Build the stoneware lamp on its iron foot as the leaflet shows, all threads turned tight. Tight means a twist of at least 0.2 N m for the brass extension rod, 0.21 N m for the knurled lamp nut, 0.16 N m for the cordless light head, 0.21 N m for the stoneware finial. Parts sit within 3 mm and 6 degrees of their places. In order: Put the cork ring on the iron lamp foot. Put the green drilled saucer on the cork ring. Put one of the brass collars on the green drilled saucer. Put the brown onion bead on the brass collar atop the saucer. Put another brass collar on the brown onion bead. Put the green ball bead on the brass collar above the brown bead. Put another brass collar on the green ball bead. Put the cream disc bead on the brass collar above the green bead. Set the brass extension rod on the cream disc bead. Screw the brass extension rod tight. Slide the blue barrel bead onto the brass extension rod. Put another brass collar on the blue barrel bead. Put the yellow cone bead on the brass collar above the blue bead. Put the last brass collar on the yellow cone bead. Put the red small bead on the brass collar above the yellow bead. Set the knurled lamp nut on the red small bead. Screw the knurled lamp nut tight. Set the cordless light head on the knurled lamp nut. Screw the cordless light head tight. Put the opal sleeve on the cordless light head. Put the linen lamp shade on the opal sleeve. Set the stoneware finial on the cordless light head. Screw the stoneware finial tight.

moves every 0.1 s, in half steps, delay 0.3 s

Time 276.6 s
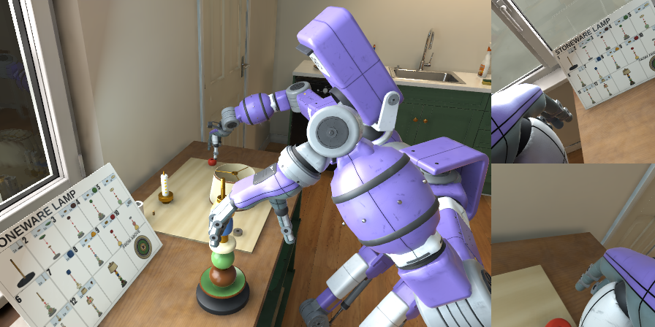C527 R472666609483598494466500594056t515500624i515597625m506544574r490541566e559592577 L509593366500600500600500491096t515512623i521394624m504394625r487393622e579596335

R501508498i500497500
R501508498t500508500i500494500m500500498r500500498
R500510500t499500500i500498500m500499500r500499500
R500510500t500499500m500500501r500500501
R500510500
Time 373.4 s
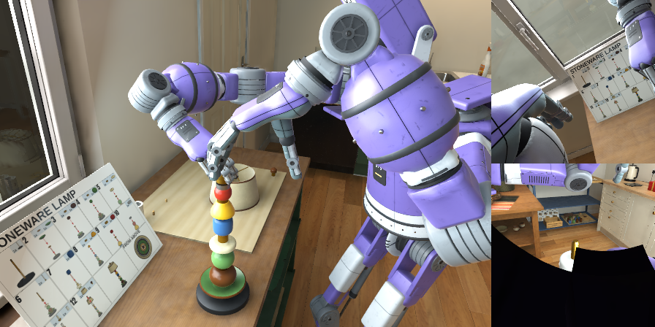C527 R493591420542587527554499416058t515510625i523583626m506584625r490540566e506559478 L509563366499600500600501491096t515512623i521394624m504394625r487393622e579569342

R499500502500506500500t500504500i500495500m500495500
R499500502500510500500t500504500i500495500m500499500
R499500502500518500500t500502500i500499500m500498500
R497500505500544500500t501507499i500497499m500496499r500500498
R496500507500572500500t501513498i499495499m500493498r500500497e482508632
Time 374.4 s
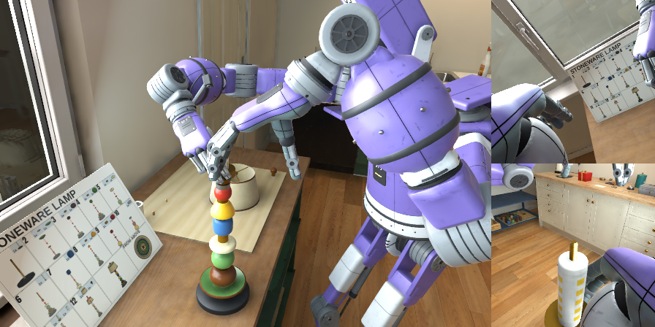C527 R493591420549587504506501400048t515515624i524578625m507578625r490540563e502560505 L509563366499600500600501491096t515512623i521394624m504394625r487393622e579570342

R503500506500570500500
R504500505500566500500t501515498i499492499r500501497
R507500504500564500500e511464509
R507500504500568500500e502484497
R505500503500574500500r500501499
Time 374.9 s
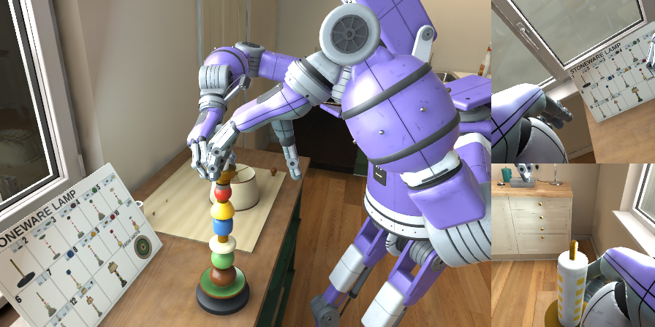C527 R493591421537587467433500425047t515515624i524577625m506578625r490540559e508549528 L509563366499600500600501491096t515512623i521394624m504394625r487393622e579570342

R506500501500580500500
R507500499502590501500e484472413
R508500498502598501500
R508500498502602501500e495470360
R507500495502592501500
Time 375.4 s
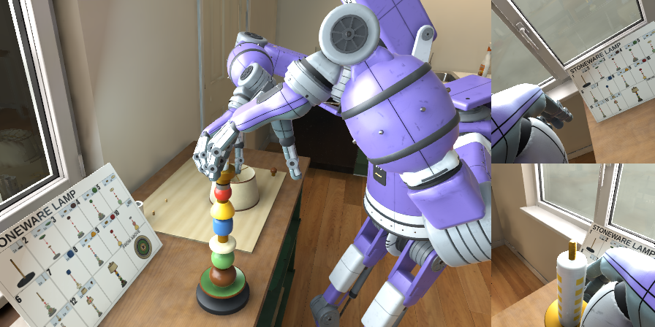C527 R493591421509586450401501483047t515515624i524577625m506578625r490542556e508543524 L509563366500600500600500491096t515512623i521394624m504394625r487393622e579570342

R505500496502554501500
R503500499502520501500
hold
hold
R500498500500498500500t501510499i499494499m500495499r500501500
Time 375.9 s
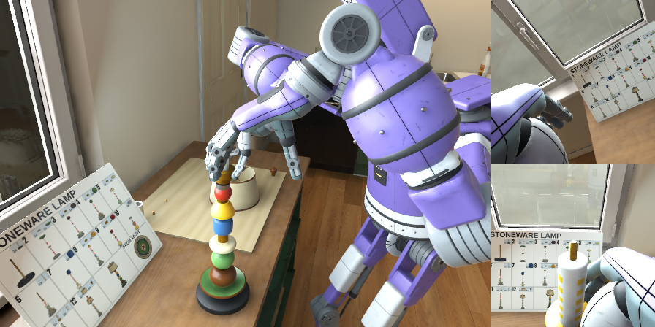C527 R494591421471586459419501558047t514515624i524577625m506578625r490542556e507538495 L509563366500600500600500491096t515512623i521394624m504394625r487393622e578569342

R498500499500496500500t500503500i500498500m500498500r500501500
R498500499500492500500t500499500i500501500m500501500r500499500
R500500500500482500500t500499500i500502500m500502500r500499500
R495500502500448500500t500499500i500502500m500502500e498502570
R492500502500416500500t500498500i500502500m500502500
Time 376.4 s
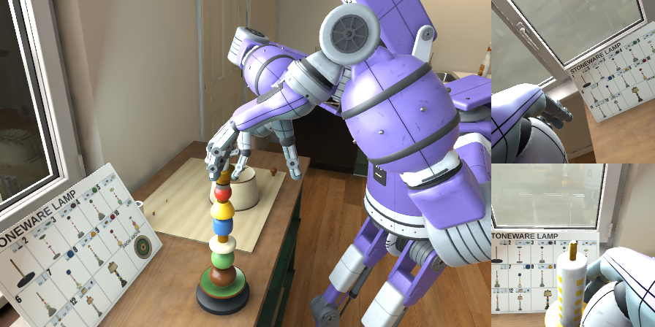C527 R494591421471586459419500558048t515514625i523577625m506578625r490543556e507538495 L509563366499600500600501491096t515512623i521394624m504394625r487393622e579570342

R493500505500400500500t500496500i500504500m500503500e507526632
R493500505500398500500r500500501e515528621
R493500501500412500500t500498500r500499505e517518585
R492498498500422500500r500499506
R492498498498428499500m501500500r500499506e508508527
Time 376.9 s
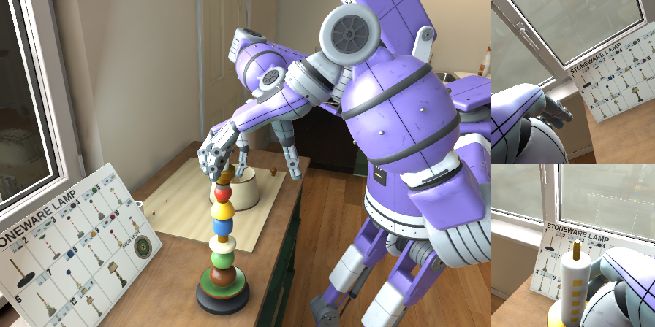C527 R494591421498587450400500505055t515511625i523581625m506582625r490542556e507541517 L509563366499600500600501491096t515512623i521394624m504394625r487393622e578570342

R494498499498434499500t500501500r500499505
R493498496497434501500e489544496
R494500494498434499500r500500502e479574479
R494502494500426500500e475586454
R495500493500412500500
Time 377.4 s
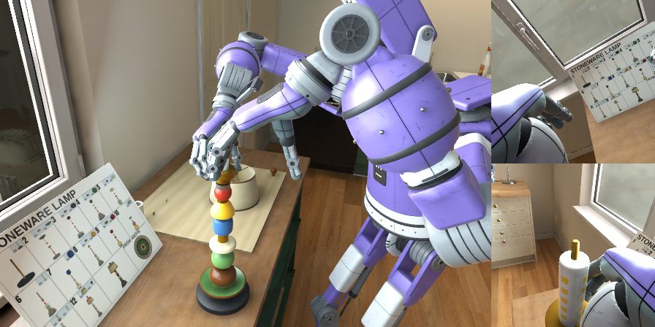C527 R493591421531587462422501437059t515510625i523583625m506583625r490540564e509544529 L509563366499600500600501491096t515512623i521394624m504394625r487393622e579570342

R498502492498406499500
R501498489498400499500
R503500490500408500500
R504500493502416501500e511480357
R503500495501428503500e525470365
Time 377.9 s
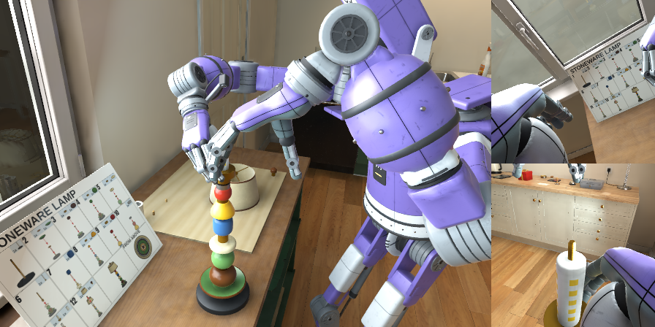C527 R493591420550587493487500401058t515510625i523583625m507583625r490540566e503562513 L509563366500600500600500491096t515512623i521394624m504394625r487393622e579569342

R502498497501456503500
R501498498503484504500
hold
hold
R500500500502500501500
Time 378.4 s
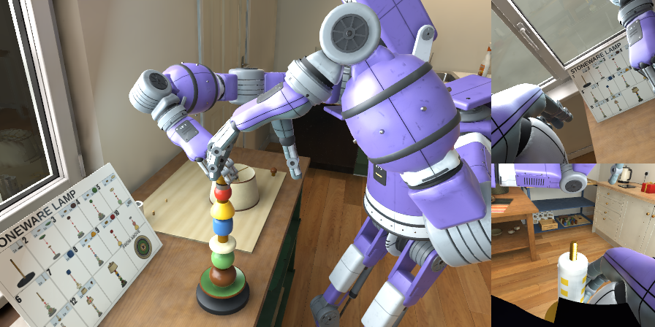C527 R493591420543587525553498415058t515510625i523583625m507583625r490540566e506559479 L509563366499600500600501491096t515512623i521394624m504394625r487393622e579569342

hold
Rt500504500i500495500m500495500
R499500502
R499500502500502500500t500504500i500495500m500495500
R500500500500504500500t500504500i500495500m500499500
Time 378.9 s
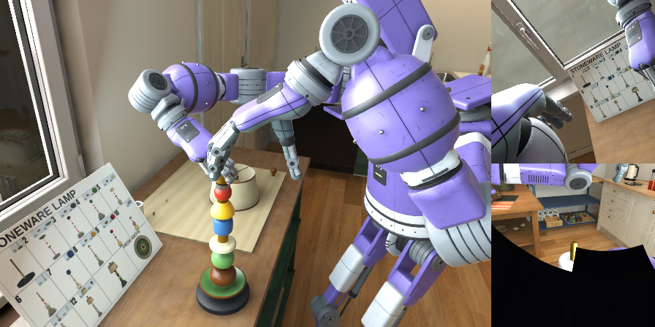C527 R493591420542587527554500416058t515510625i523583625m507583625r490540566e507559478 L509563366500600500600501491096t515512623i521394624m504394625r487393622e579569342

R499500502500508500500t500501500i500499500
R499500502500512500500t501507499i500498499m500497499r500500499
R498500503500528500500t502512498i499495499m500494498r500500497
R497500505500556500500t502514498i499493499m499492498
R496500507498578499500r500500497e485508638
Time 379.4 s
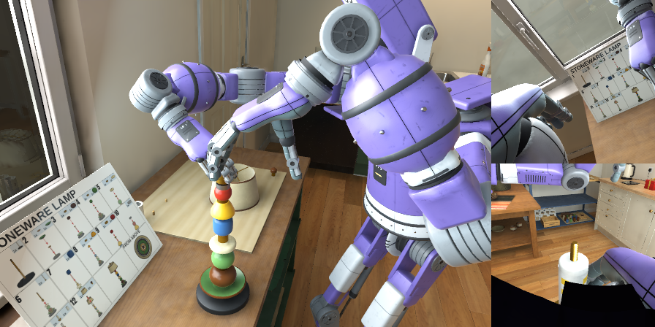C527 R493591420543587526551500414050t514514625i524578626m507579625r490540566e506559480 L509563366499600500600501491096t515512623i521394624m504394625r487393622e579569342

R498500508498592499500t501515498i499492499m500492499r500500497e498496648
R500500509500596500500e511484637
R500500509500592500500r500500497e519472614
R501500507498584499500e524452584
R503500506498578499500r500501497
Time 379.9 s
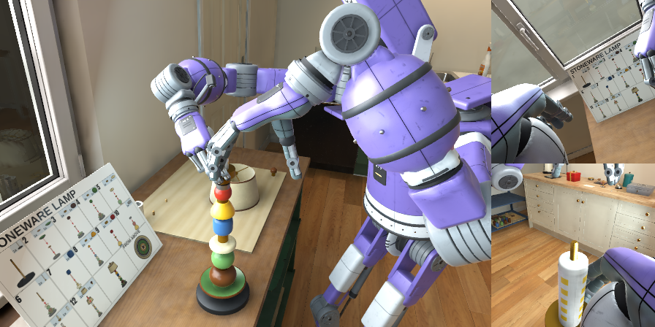C527 R493591420549587500498501400048t515515624i524578625m506578625r490540561e503560508 L509563366499600500600501491096t515512623i521394624m504394625r487393622e579569342

R503500506498570499500
R504500505500564500500e517442514
R505500503500564500500r500501499
R507502504500570500500
R506502501500574500500e494476462
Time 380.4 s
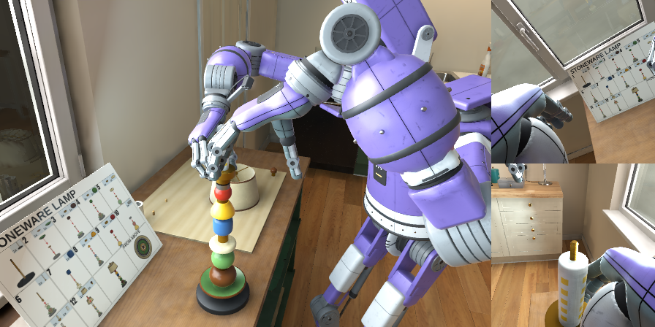C527 R493591421535587464429500430048t515515624i524577625m507578625r490541557e508548529 L509563366499600500600501491096t515512623i521394624m504394625r487393622e579570342

R506500501500582500500t500514498r499501499
R507500499501592498500e488466402
R508500498500602500500
R506500497502602501500e501474359
R506500497502580501500
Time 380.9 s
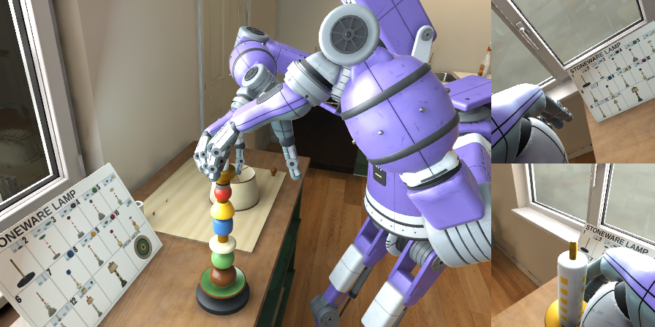C527 R494591421505586450401500489048t515515624i524578625m507578625r490542556e508539522 L509563366500600500600500491096t515512623i521394624m504394625r487393622e578570342

R504500497502540501500
hold
Rt503515498
hold
Rt501508499i500497500m500496499
